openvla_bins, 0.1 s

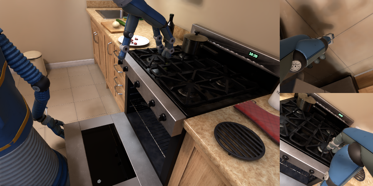R 14 -169 701, -7 81 58, 91 -18 37, 154, tips 26 -17 196, 37 167 199, 7 168 200, -22 168 194. L -598 293 1539, 93 -2 36, 14 -90 -41, 0, tips 106 -152 127, 41 -130 167, 9 -136 178, -24 -126 169. Camera 1425, 7 -81 -59

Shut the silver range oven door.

128 128 128 128 128 128 255 128 128 128 128 128 128 128 128 128 128 128 128 135 136 117 128 128 128 0 128 128 128 128 128 128 128 128 128 128 128 128
